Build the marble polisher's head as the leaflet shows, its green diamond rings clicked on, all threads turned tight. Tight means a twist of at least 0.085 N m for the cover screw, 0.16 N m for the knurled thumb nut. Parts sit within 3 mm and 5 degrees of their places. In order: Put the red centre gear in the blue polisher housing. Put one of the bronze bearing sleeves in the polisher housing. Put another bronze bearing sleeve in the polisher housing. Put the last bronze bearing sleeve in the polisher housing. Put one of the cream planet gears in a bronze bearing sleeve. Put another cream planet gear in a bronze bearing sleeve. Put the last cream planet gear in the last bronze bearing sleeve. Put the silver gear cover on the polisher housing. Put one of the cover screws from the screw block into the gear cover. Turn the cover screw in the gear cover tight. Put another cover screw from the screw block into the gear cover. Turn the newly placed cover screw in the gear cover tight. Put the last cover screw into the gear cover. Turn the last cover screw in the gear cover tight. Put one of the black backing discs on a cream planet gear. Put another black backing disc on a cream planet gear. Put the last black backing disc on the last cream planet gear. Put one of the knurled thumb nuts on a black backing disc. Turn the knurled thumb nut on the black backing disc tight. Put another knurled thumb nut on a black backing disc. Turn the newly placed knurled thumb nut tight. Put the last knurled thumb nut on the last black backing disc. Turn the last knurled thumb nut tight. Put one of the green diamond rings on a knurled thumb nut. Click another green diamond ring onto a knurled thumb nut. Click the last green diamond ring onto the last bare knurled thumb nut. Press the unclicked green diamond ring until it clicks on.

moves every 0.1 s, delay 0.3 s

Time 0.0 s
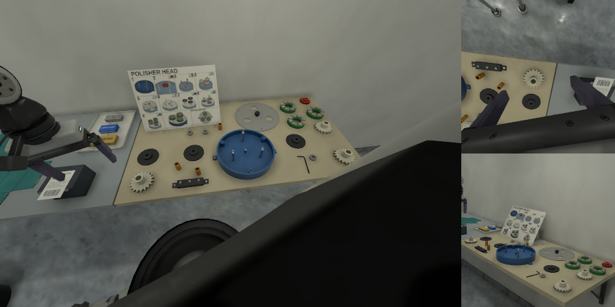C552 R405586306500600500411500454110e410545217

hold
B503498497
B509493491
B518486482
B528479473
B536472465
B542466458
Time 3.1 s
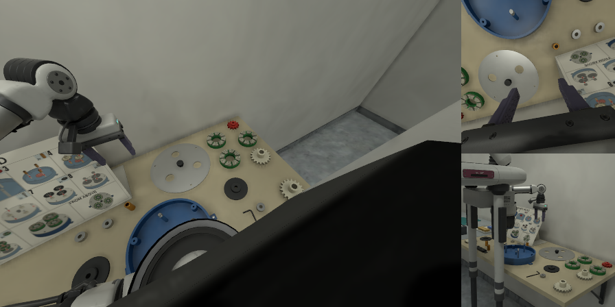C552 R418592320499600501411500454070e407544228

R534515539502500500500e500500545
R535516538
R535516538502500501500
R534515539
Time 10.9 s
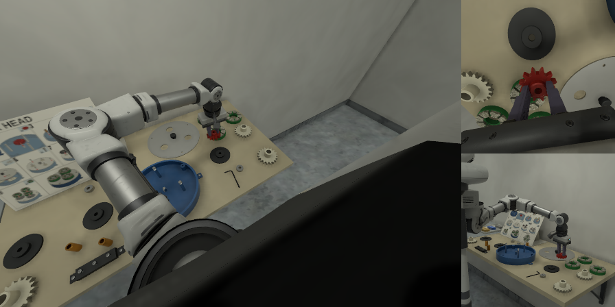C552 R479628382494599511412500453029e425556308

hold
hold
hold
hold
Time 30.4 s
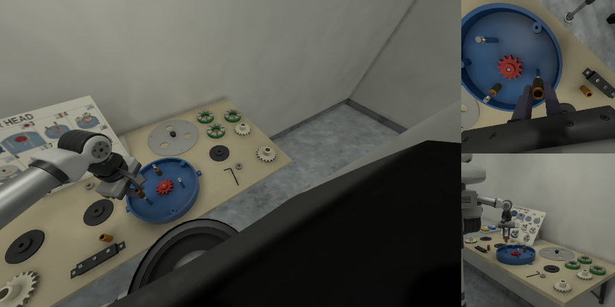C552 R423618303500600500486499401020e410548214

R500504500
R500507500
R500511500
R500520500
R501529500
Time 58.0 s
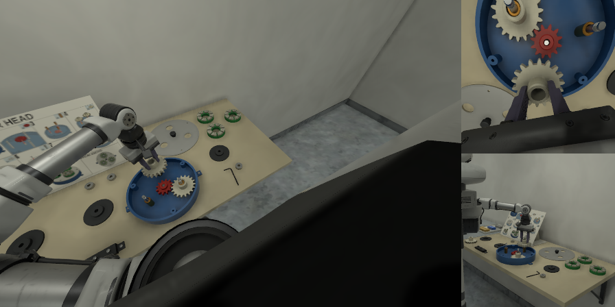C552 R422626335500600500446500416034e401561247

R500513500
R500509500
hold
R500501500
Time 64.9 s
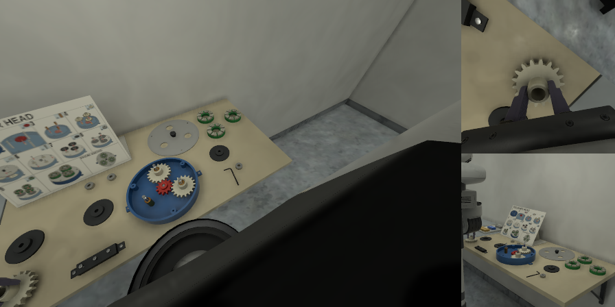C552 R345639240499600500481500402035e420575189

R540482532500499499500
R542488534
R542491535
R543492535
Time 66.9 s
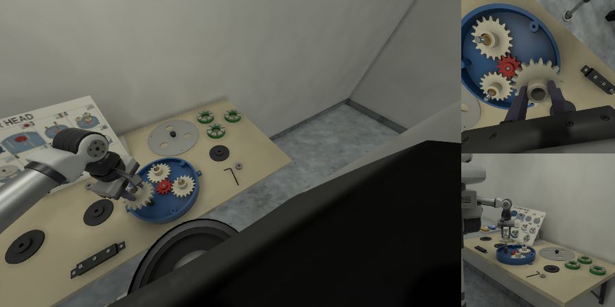C552 R423617302499600499484499401035e409553212

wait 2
R500502500
R501504500
R501506500
R500509499
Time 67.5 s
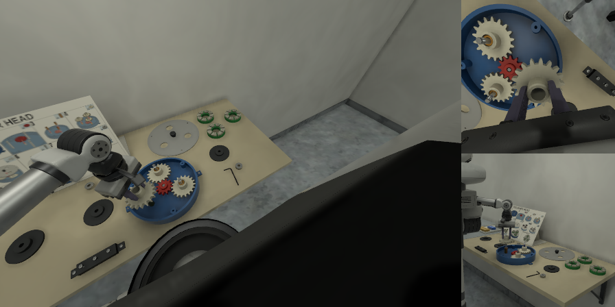C552 R423618303499600500484500401035e409553213

R500514499
R500519500
R501526501
R500531500
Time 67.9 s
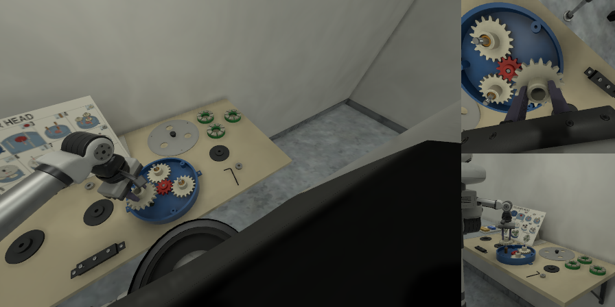C552 R423621303499600500484499401035e408555213

R500527500
R500519500
R501512500
R501508500
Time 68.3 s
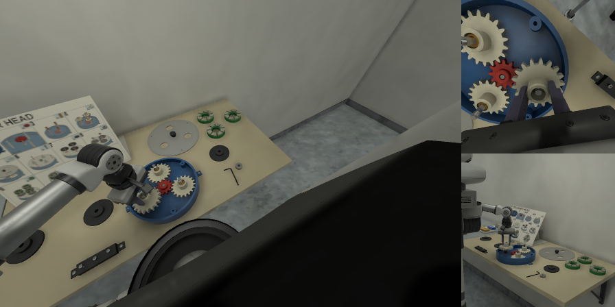C552 R423632303499600499484499401035e407560214

R500504500
hold
hold
hold
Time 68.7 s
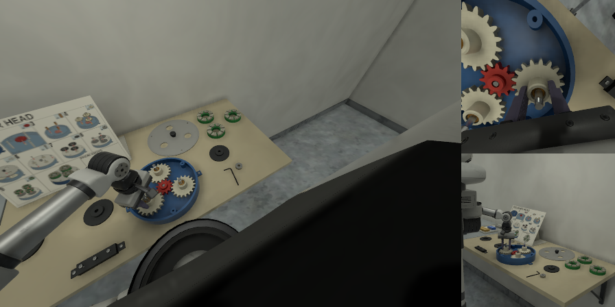C552 R423638303499600499484499401035e406563215

R500500500500500500515
hold
hold
hold
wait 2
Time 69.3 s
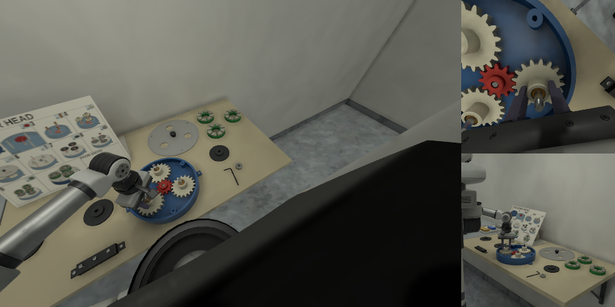C552 R423638303499600500484499401042e406563215

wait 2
R500483500
R500466502
R499457512
R499458524500500499510
R499470539
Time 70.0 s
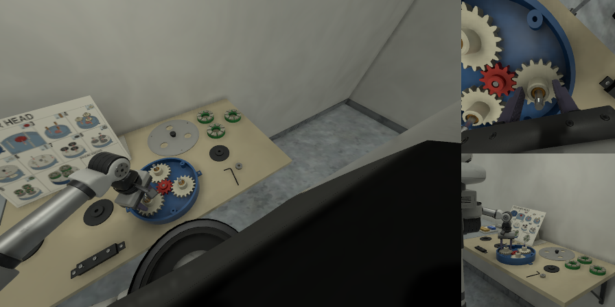C552 R423636303499600499484499401050e406562215

R499484549500501500500
R499497553
R499504554
R499508554
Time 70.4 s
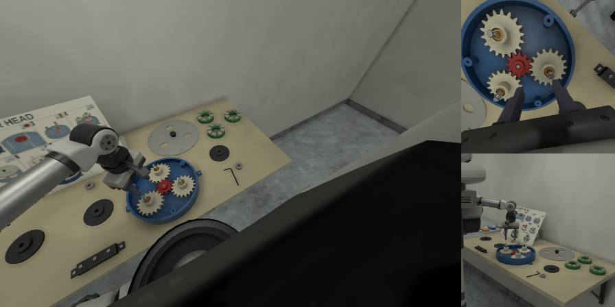C552 R423619312500600500484500401050e405554224

R499510554
R499510554500501500500
R499510554
R499510555
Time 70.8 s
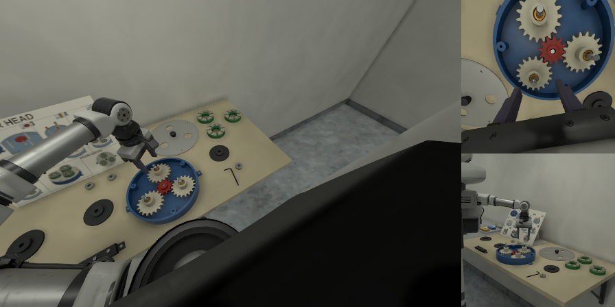C552 R423619335500600499483499401060e402554247

R499510555
R499511554501501501500
R498511554
R498512554
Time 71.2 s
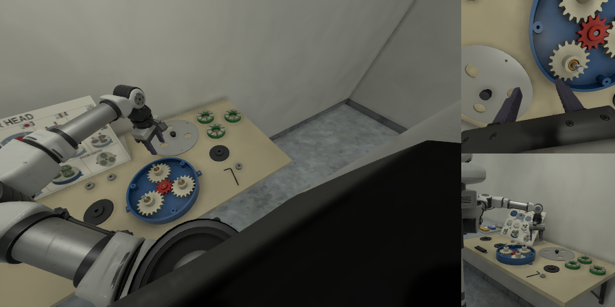C552 R423623358500600499482499402060e404558270

R498513552
R498514544
R499515534
R499513521
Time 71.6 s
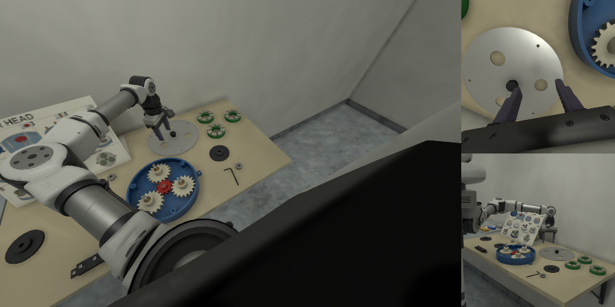C552 R423627382500600499481499402060e413563292

R498511510
R498506503
hold
hold
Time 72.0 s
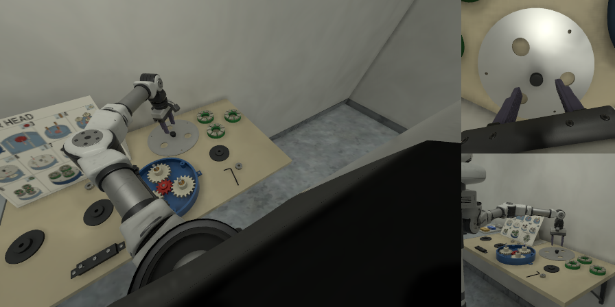C552 R423633396500600499481499402060e422569306

hold
R500512499
R501523499
R501526499
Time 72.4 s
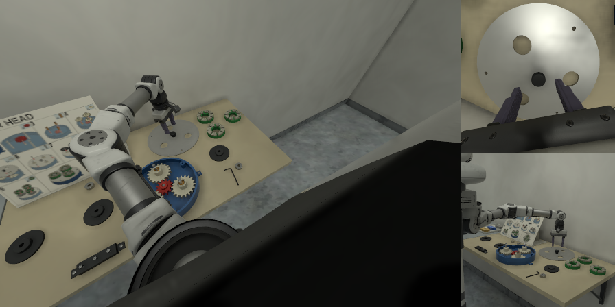C552 R423634397500600500481500402060e423570307

R500521500500501500500
R500514500
R500509500
R500504500
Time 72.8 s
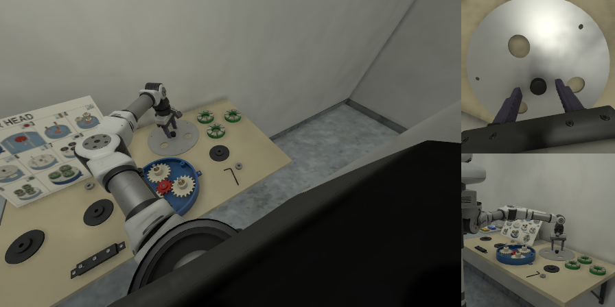C552 R423643397500600500481500402060e423573307

hold
R500500500
R500500500500500500460
R500500500500500500460
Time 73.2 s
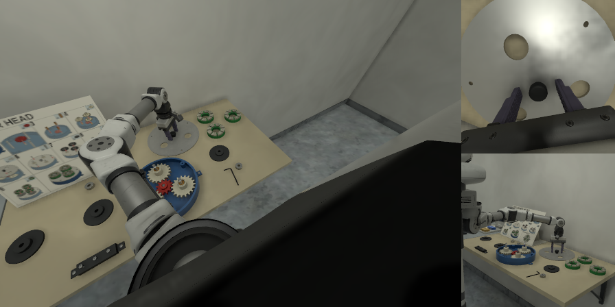C552 R423646397500600500480500402060e423575307

R500500500500500500460
hold
R500500500500500500460
R500500500500500500464
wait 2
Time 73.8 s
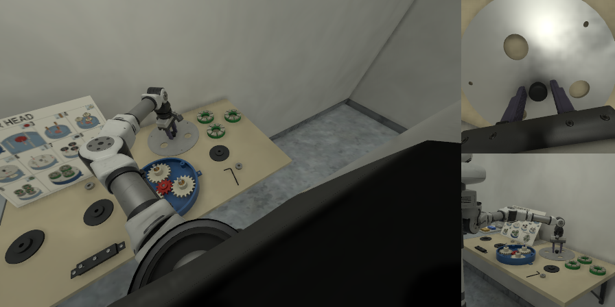C552 R423646397500600500480500402036e423576307

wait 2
R500484499
R500468497
R501454489
R503450478
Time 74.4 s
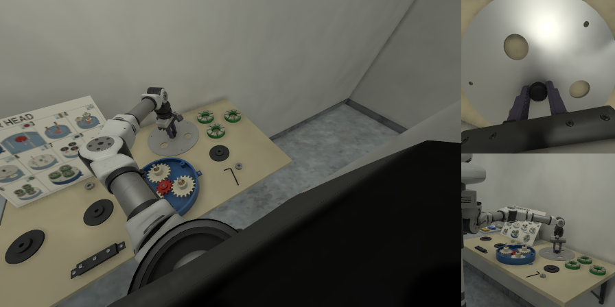C552 R423646397500600500480500402029e423575307

R504456467
R505466459
R505477453
R506483450
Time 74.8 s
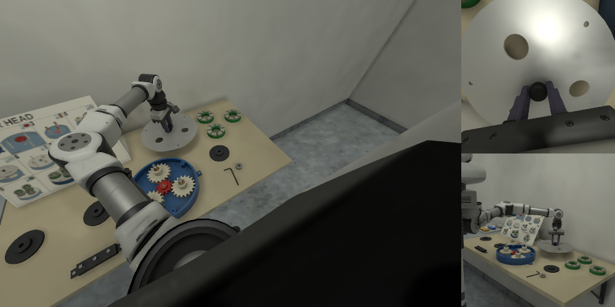C552 R424629390500600500480500402029e419567301

R507487448
R507488448
R507489448
R507489448
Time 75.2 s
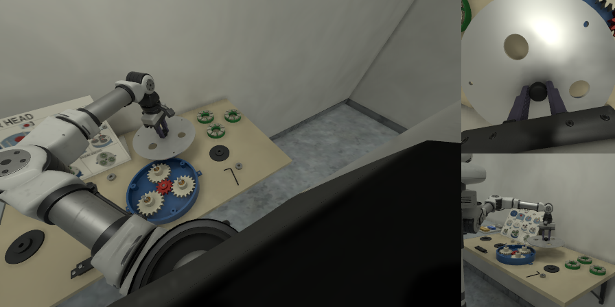C552 R426620370499600500480500402029e409559284

R507489448
R506489448
R506492447
R507497448
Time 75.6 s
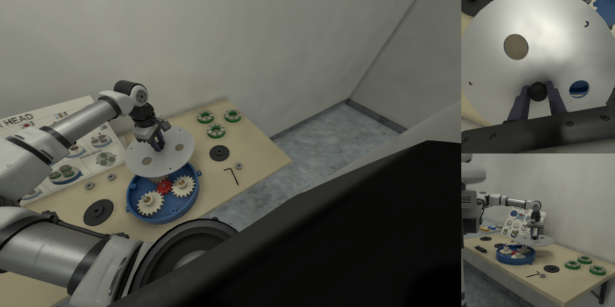C552 R429617349499600500480500402029e404554264

R506509454e500508456
R505520462e500514464
R504527478500500499500e499515480
R502526492e498512494
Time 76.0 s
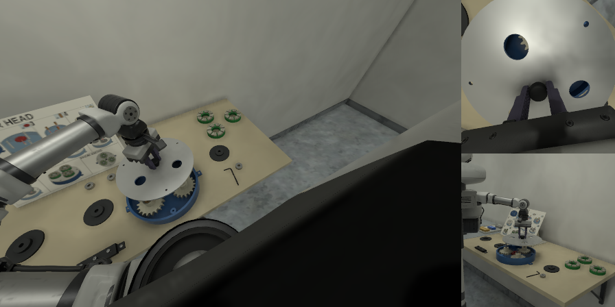C552 R431616327499600500480500402029e403551243

R501519500
R500511500
R500503500
hold
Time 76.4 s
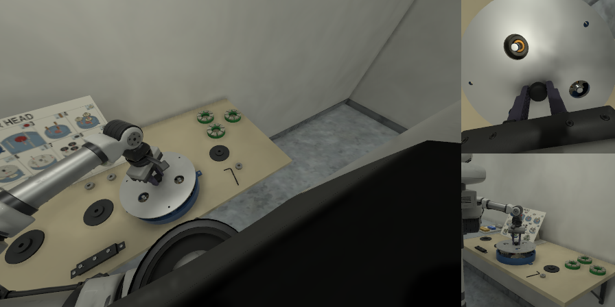C552 R432627319500600500480500402029e402557233

hold
R501499500
R501500500
R501502500
R501504500
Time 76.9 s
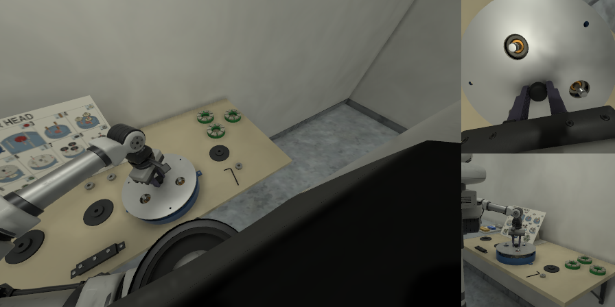C552 R432630319500600500480500402029e402559234

R501506500
R500507499
R500506499
R500504500
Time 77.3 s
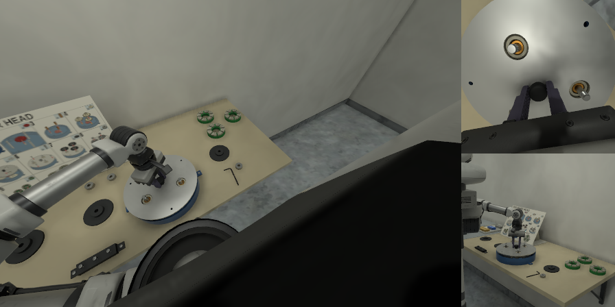C552 R432632319500600500480500402029e402560234

R500501500
hold
hold
hold
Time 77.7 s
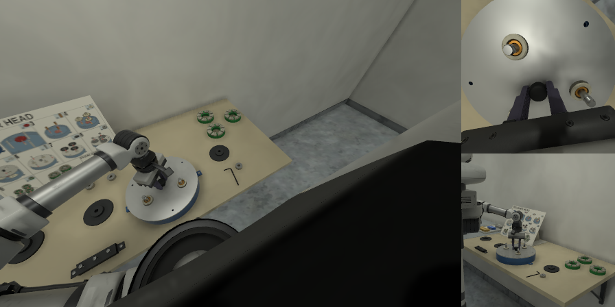C552 R432635319500600500480499402029e401562235

R500500500501500500515
hold
hold
hold
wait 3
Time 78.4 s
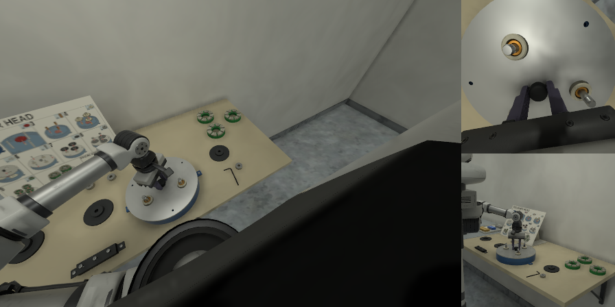C552 R432635319500600500480500402037e401562235

hold
R500482499500499500500
R498466496500496500488
R489464485500485500500
R481474474499474500500
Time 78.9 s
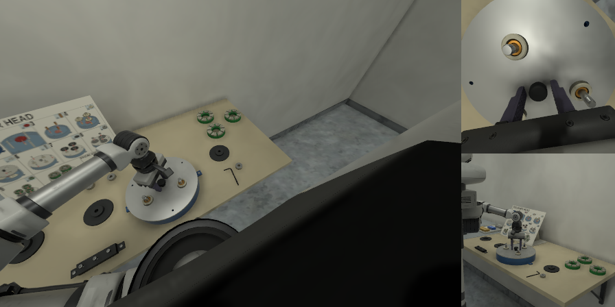C552 R432635319500600500480500402044e401562235

R480488471499472500500
R484499476500477500500
R491503487500486500500
R496501495
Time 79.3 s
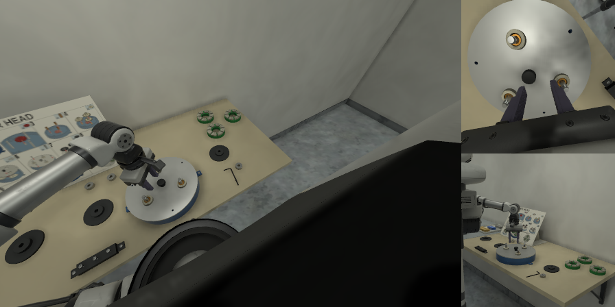C552 R428622313500600500501500400035e404554226

hold
R500500500
hold
B495506500
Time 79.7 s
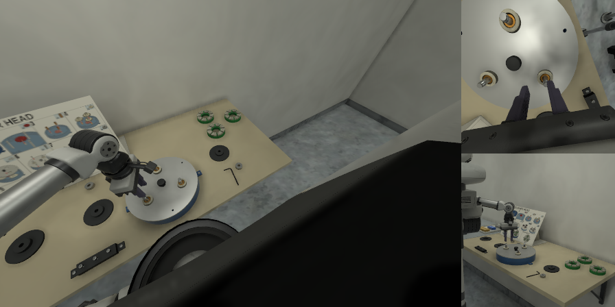C552 R423622306500600500524500403032e407553218

B487515500
B478524500
B474529500
B474529499
